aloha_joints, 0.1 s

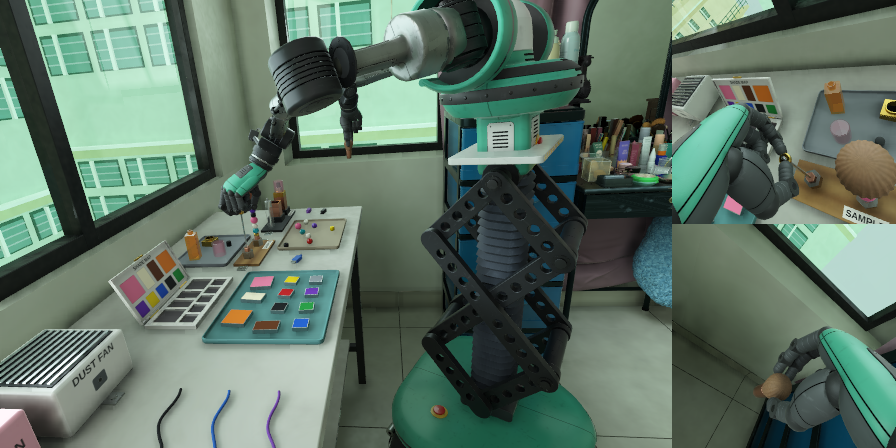R joints 96 35 -104 86 57 -92 114, 577 -223 207, 0 -2 -100, 50 -86 2, 26, tips 14 25 124, 24 66 125, 6 66 125, -10 43 56, -22 42 51. L joints 75 66 -94 104 -142 80 -56, 503 376 123, 17 -6 -98, -34 -94 0, 2, tips 18 -34 106, 19 -57 108, 6 -44 65, -10 -42 57, -22 -41 52. Torso joints 302. Base. Camera -242 971 414, 57 -75 -34, -81 -58 -8
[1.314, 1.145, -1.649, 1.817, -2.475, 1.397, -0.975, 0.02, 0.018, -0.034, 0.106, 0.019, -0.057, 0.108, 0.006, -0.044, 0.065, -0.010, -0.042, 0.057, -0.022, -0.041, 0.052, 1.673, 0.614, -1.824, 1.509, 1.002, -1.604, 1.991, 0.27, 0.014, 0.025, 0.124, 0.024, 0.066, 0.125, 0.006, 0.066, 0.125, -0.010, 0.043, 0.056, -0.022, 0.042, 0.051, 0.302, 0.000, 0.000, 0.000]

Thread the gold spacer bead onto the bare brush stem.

[1.290, 1.165, -1.656, 1.837, -2.532, 1.345, -0.921, 0.00, 0.018, -0.036, 0.105, 0.019, -0.054, 0.106, 0.006, -0.044, 0.065, -0.010, -0.042, 0.058, -0.021, -0.041, 0.052, 1.673, 0.614, -1.823, 1.510, 1.002, -1.605, 1.992, 0.12, 0.015, 0.036, 0.122, 0.023, 0.062, 0.124, 0.006, 0.061, 0.123, -0.010, 0.043, 0.055, -0.021, 0.042, 0.051, 0.302, 0.000, 0.000, 0.000]
